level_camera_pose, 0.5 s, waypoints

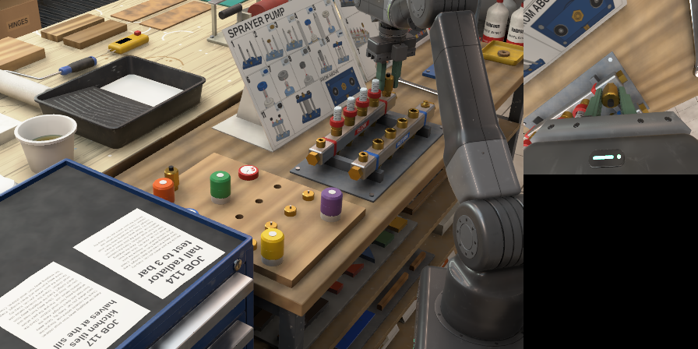R 313 748 1640, 0 100 0, 91 0 42, 29. Base. Camera 846, 0 53 85, 100 0 0
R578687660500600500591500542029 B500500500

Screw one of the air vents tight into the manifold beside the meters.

R578687660500600500590500544039
